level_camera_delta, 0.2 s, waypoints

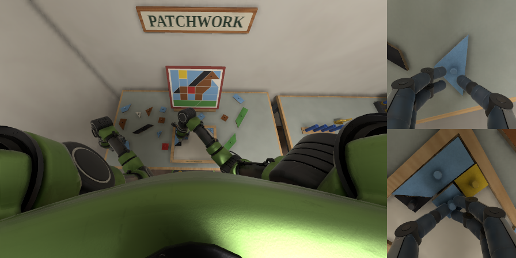R -56 826 269, 7 99 10, 56 -12 82, 2, tips 0 -11 145, 12 11 148, -12 6 146. L -474 821 214, 7 99 10, -51 12 -85, 15, tips 0 16 146, 12 -16 147, -12 -15 146. Base. Head -2 69. Camera 1674, 0 93 36, 100 0 0

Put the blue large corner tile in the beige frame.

R502502500500501500498t500504498i500492497m500500500 L499511499t500499499i500500499m500501500 B500500500
